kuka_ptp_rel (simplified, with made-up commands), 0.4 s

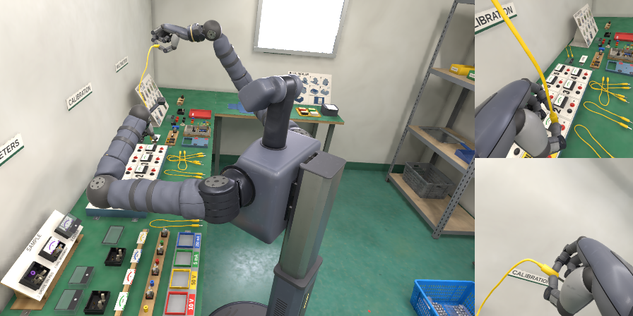R joints 105 24 -44 77 65 -70 28, 635 -66 677, 49 43 -76, 72 29 63, 0, tips 19 36 105, 19 56 107, 6 45 63, -10 43 56, -22 42 51. L joints 79 29 -61 96 63 -70 66, 607 3 332, -3 -49 -87, -99 11 -3, 12, tips 17 -28 107, 18 -66 108, 6 -44 75, -10 -40 66, -22 -39 60. Torso joints 715. Base. Camera -320 741 902, 48 -73 -49, -80 -59 9

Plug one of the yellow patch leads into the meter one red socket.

L: PTP_REL {A1 -0.01, A2 -0.03, A3 -0.02, A4 0.07, A5 -0.06, A6 -0.03, A7 0.10}
L: GRIP(4.7)
L: SET_thumb({thumb_x 0.1, thumb_y -5.2, thumb_z 0.0})
L: SET_index({index_x -0.1, index_y 4.9, index_z 0.0})
